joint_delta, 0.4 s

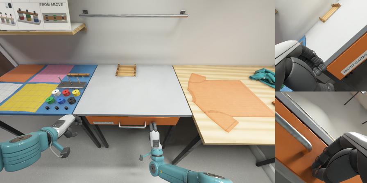R joints 30 5 -81 39 -98 -86 146, 506 -89 669, 96 0 -28, 28 0 96, 0, tips 14 40 123, 22 49 124, 4 49 125. L joints 45 80 -73 143 2 -62 86, 409 285 816, 21 0 -98, -98 1 -21, 30, tips 15 -25 124, 21 -69 125, 4 -70 125. Torso joints 236. Base. Head 0 45. Camera 179 0 1293, 71 0 -71, 0 -100 0

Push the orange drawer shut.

R513483503463503509520500t500502499i500501500m500500500 L500500500500500500500501t500500500i500500500m500500500 B500500500 E500500
